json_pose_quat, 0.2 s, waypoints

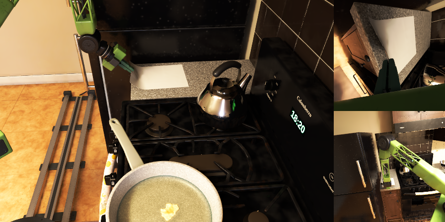R 804 -24 35, 53 -49 -69, 51 -47 72, 2. Base. Camera 42 -894 745, 58 51 -64, 66 -75 0
{"arm": {"position": [0.804, -0.024, 0.035], "rotation": [0.359, 0.843, 0.370, 0.156], "gripper": 0.002}, "base": [0.000, 0.000, 0.000]}

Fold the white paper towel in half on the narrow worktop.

{"arm": {"position": [0.813, -0.034, 0.055], "rotation": [0.286, 0.869, 0.383, 0.125], "gripper": 0.000}}
